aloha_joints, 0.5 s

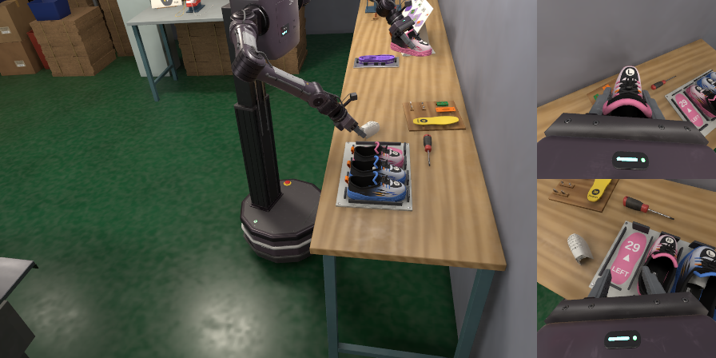R joints 83 58 -123 106 -12 -9 -101, 512 -149 133, 44 48 -76, 73 -68 -1, 55. L joints 96 77 -102 114 -36 -17 -76, 596 285 339, 74 -20 -64, -26 -97 0, 53. Torso joints 870. Base. Camera 1051 -1564 1061, -47 65 -60, 85 51 -12
[1.676, 1.352, -1.776, 1.994, -0.626, -0.300, -1.335, 0.48, 1.447, 1.006, -2.141, 1.847, -0.205, -0.149, -1.756, 0.50, 0.870, 0.000, 0.000, 0.000]

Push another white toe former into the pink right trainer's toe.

[1.676, 1.352, -1.776, 1.994, -0.625, -0.301, -1.336, 0.38, 1.307, 0.834, -2.181, 1.738, 0.040, 0.027, -1.983, 0.50, 0.871, 0.000, 0.000, 0.000]
